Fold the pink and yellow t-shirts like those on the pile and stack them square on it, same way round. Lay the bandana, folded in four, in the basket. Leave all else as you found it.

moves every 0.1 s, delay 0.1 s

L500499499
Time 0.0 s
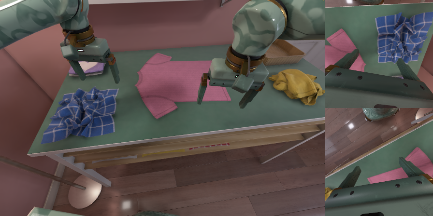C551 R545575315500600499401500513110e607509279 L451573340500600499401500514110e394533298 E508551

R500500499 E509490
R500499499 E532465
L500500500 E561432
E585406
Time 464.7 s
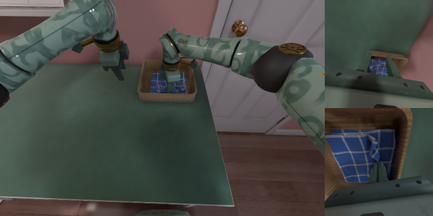C551 R511607361500600508515508401002e562539307 L466578353500597526499474597041e409546299 E500552

R501501495498513501500
R501501496498513501500
R500501496499511501500
R500501497499507500500
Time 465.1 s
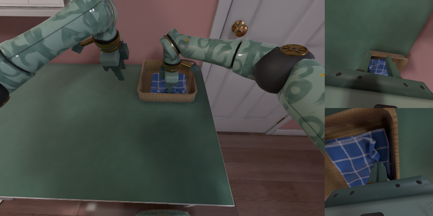C551 R511607359499600506497506400002e563540307 L466578353500597526499474597041e409546299 E500552

R500500498499504500500
hold
hold
hold
R501499499501500500520
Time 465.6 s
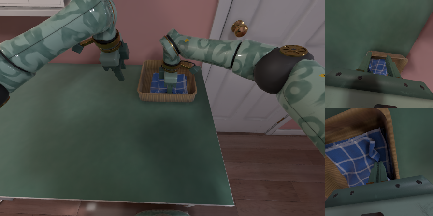C551 R511607359500600505493505400002e563540307 L466578353500597526499474597041e409546299 E500552

hold
hold
hold
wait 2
R500495499
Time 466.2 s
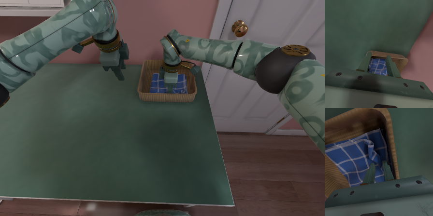C551 R511607359500600505493505400022e564540307 L466578353500597526499474597041e409546299 E500552

R500490499500499500503
R500485499
R501481500501499500508
R505480503502497499500
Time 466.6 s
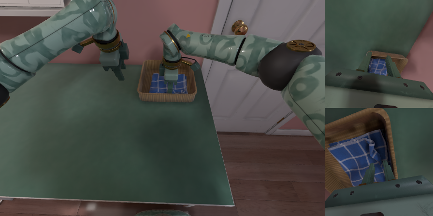C551 R511601359500600506495506400033e565537307 L466578353500597526499474597041e409546299 E500552

R508482505503495499503
R508487506503496500500
R506491505502497500500
R504495502
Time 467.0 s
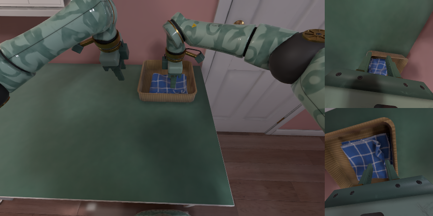C551 R514596361500600510500510400036e567533307 L466578353500597526499474597041e409546299 E500552

hold
hold
hold
R499500501501496499500
R499500503502492498505
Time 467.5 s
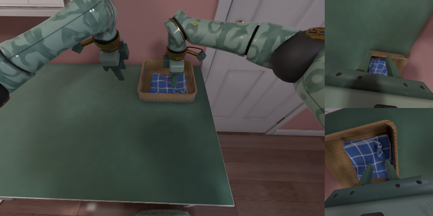C551 R515595361500600510501510401036e567533307 L466578353500597526499474597041e409546299 E500552

R499500504503488498500
R499501505503484497504
R499502506504483496500
R498502507504483497504
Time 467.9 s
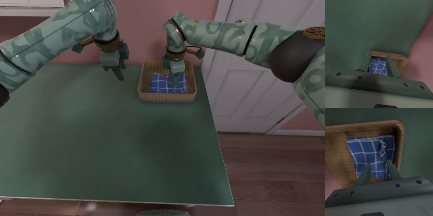C551 R514596364502599514522513403045e566533307 L466578353500597526499474597041e409546299 E500552

R498502506504482497500
R499502506504482496504
R499502506504483496500
R498502506504483497503
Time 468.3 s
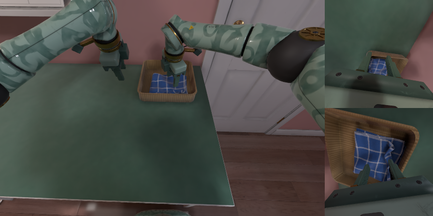C551 R513597367502598520547517414053e565533307 L466578353500597526499474597041e409546299 E500552

R498503506503482497500
R499503506503482496504
R498503507504483496500
R498503507504483496500
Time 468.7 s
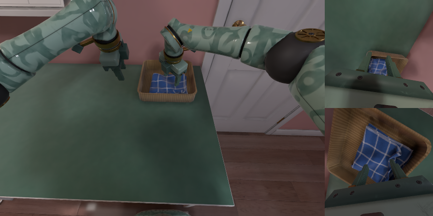C551 R513599369501597525569517430060e564533307 L466578353500597526499474597041e409546299 E500552

R498504507504483496500
R498505507504483495500
R498506508504483494500
R498506509504483494504
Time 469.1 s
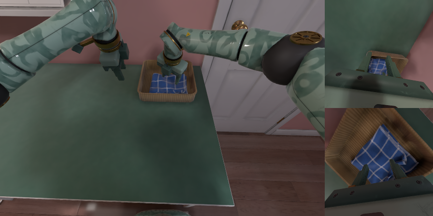C551 R512602373501595532588515454060e563535307 L466578353500597526499474597041e409546299 E500552

R498506509504484494500
R498507508504484493503
R498507508504483494500
R498506507504483494500
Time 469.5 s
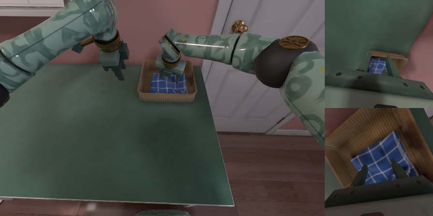C551 R511604377501593536596508475065e560537307 L466578353500597526499474597041e409546299 E500552

R499507506504485494500
R499508506503486495500
R500510505502490496500
R500511504501495498500
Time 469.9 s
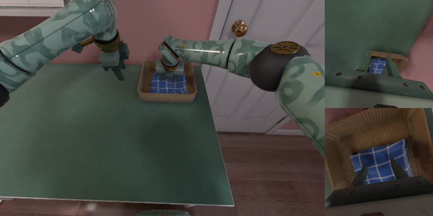C551 R510608380500591541600501497065e559540307 L466578353500597526499474597041e409546299 E500552

R500507502500498499500
hold
R500499499
hold
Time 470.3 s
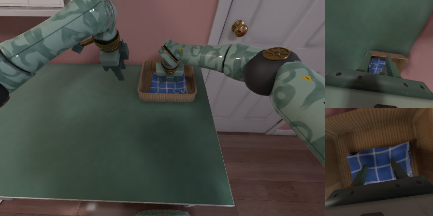C551 R510611381500591541600500500065e558541307 L466578353500597526499474597041e409546299 E500552

hold
R500500500
R500501500
R500502500
R500502500500500501500
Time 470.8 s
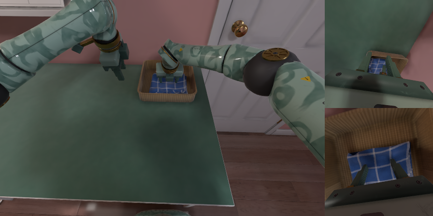C551 R510611381500591541600500500065e557542307 L466578353500597526499474597041e409546299 E500552

R500502500
hold
R500501500
hold
R500501501
R500501502
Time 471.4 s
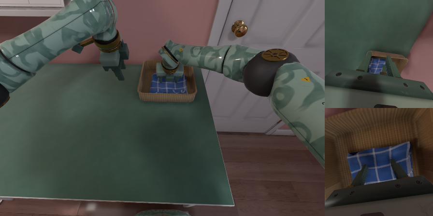C551 R510611381500591541600500500065e557542307 L466578353500597526499474597041e409546299 E500552

R499501504
R499500505
R499500505
R499500505
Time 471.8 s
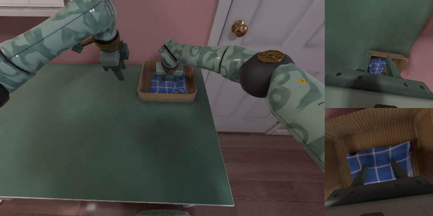C551 R510611383500591541600500500065e555543306 L466578353500597526499474597041e409546299 E500552

R499499506
R498499506
R498499505
R499499505
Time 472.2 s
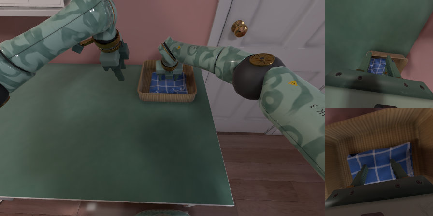C551 R509611386499591541600501500065e550544305 L466578353500597526499474597041e409546299 E500552

R499499504
R499499503
hold
hold
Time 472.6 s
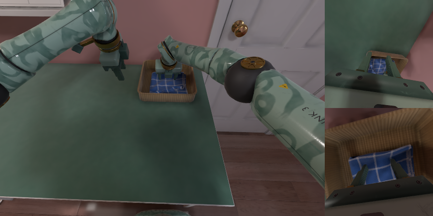C551 R509611387499591541600501500065e547545305 L466578353500597526499474597041e409546299 E500552

hold
R501495498499500500500
R501490496497500500494
R503490491494500499496
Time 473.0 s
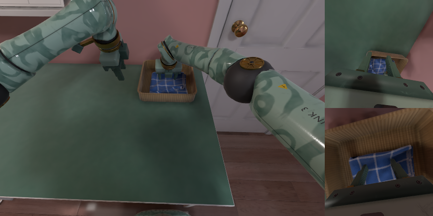C551 R509610387499592540600501500065e548544305 L466578353500597526499474597041e409546299 E500552

R506494485491499499500
R508497481490499500497
R509499479489500500495
R509502478488501500500
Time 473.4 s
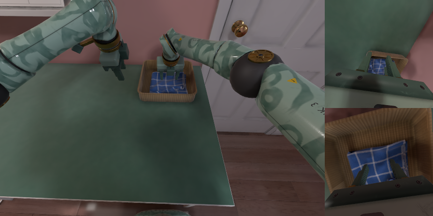C551 R512607381500596528600500501056e552541306 L466578353500597526499474597041e409546299 E500552

R507504480489500500500
R505506485492500500500
R503508490494500500500
R501505494
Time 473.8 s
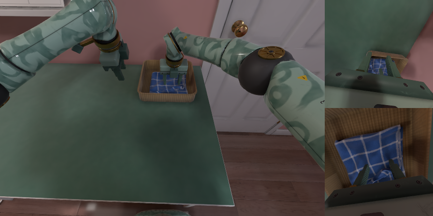C551 R515610373500599515600500501056e554541306 L466578353500597526499474597041e409546299 E500552

hold
hold
hold
R500500498498500500500
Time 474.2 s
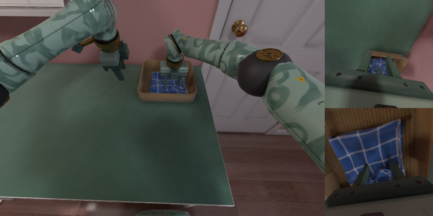C551 R515611373500599513600500501056e554541306 L466578353500597526499474597041e409546299 E500552

R500501495497500500500
R500501492495500500500
R500501490494500500500
R499500489493500500500
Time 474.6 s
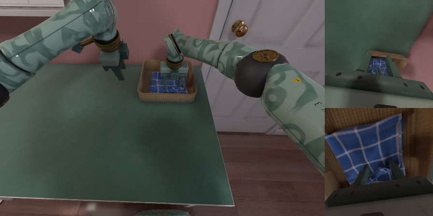C551 R515611370500600506600500501056e552542306 L466578353500597526499474597041e409546299 E500552

R499499488493500500500
R500499488493500500500
R501500488493500499500
R500500489493500500500
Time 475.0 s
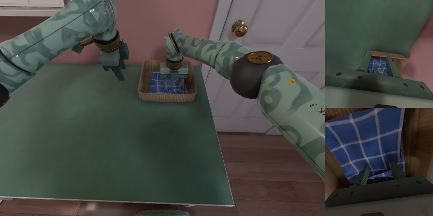C551 R515611365500600495600500501056e549543305 L466578353500597526499474597041e409546299 E500552

R499499489494500500497
R500499489496500500500
R501499490497500500500
R501499490
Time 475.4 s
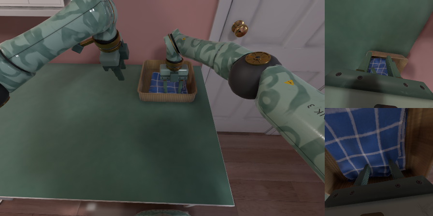C551 R514611361500599489600500501053e550542306 L466578353500597526499474597041e409546299 E500552

R500499490499500500500
R500499490499500500500
R501499490498500500500
R500499491498500500503
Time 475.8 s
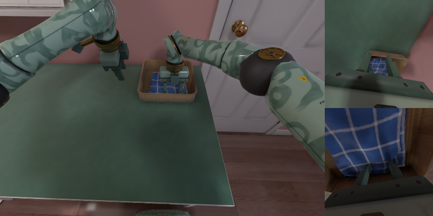C551 R515611357500599487600500501053e556541307 L466578353500597526499474597041e409546299 E500552

R500499494
hold
R500499499500500500497
hold
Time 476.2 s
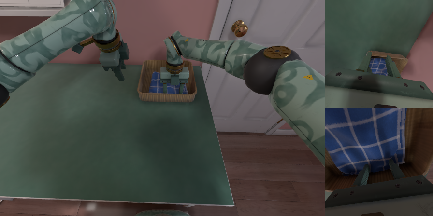C551 R515611355500599486600500501056e557540307 L466578353500597526499474597041e409546299 E500552

hold
hold
hold
R500494500502500500500
R500487501504500500507
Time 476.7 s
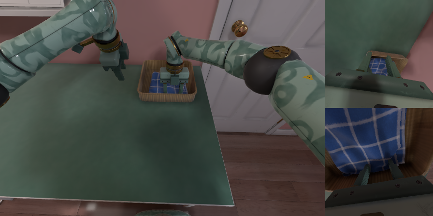C551 R514610355500599487600500501053e558540307 L466578353500597526499474597041e409546299 E500552

R500480501507501500500
R500477502509501500509
R499475503511500500500
R497475504512500500510
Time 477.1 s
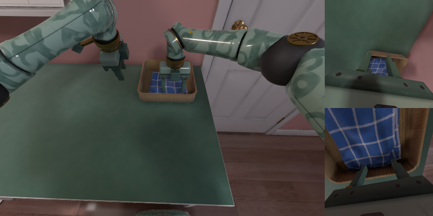C551 R514600357500600502600500500079e565533307 L466578353500597526499474597041e409546299 E500552

R496476504513500500500
R495476504514500500512
R496478504514500500500
R496479505513500500513
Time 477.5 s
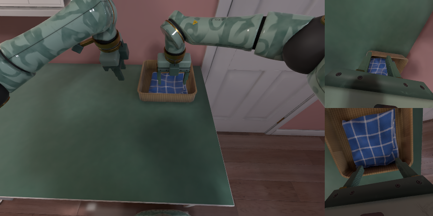C551 R512590359500597522600500500103e571525306 L466578353500597526499474597041e409546299 E500552

R496482506513500500500
R496483506513500500506
R497487506511499500500
R498491504508500500500
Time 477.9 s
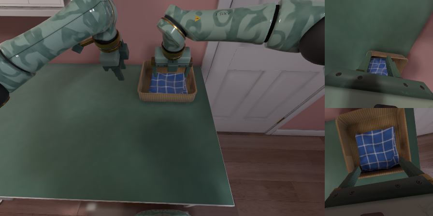C551 R511584361500593538600500500110e573521305 L466578353500597526499474597041e409546299 E500552

R499495502
hold
hold
hold
R506498492499501501500 L498498493499500500504
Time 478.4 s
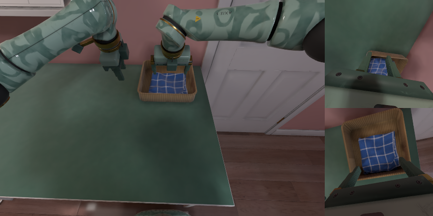C551 R511583362500591541600500500110e573521305 L466578353500597526499474597041e409546299 E500552

R512496484498502501500 L496497486499500500514
R518493474497504501500 L495495478499500500500
R523491467496506502500 L493494472498500500510
R526491464495507502500 L492494469497500500500
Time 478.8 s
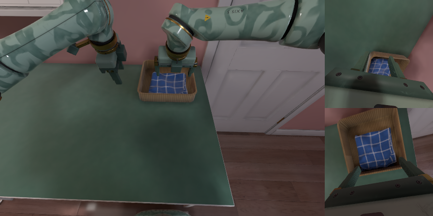C551 R516581354501593538600501495110e583517302 L464576346500597525499475597065e404543296 E500552

R526491464495506502500 L492494469497500500510
R525491464495506502500 L492494470497500500500
R526491464495506502500 L492494469497500500510
R526491464494506501500 L492494469497500500500
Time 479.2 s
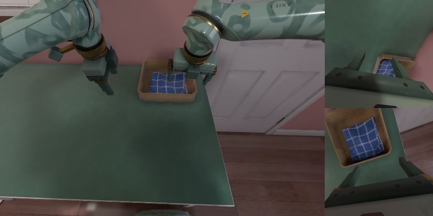C551 R527577339500595532599504486110e597514296 L461574334500598522499478598085e396539291 E500552

R526491463494507501500 L492494469496500500510
R526491463494507502500 L492494469
R526492464495506502500 L492493470497500500510
R525491464495506502500 L492494470497500500500e489492489
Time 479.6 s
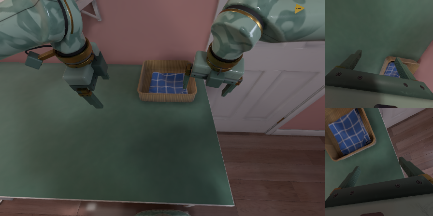C551 R539573323500597525597506476110e609513288 L457572320500598518499482598105e390534286 E500552

R524491465494506501500 L492494470497500500505e489495489
R520493471495505501500 L493495475497500500500
R515495479497504501500 L495496483
R508498488 L498498491
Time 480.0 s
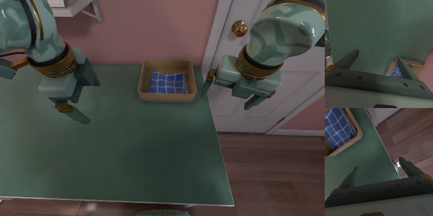C551 R548570310499598519595507468110e618513280 L454569310500599515499485599110e386532282 E500552

hold
hold
R500499500499500500500
hold
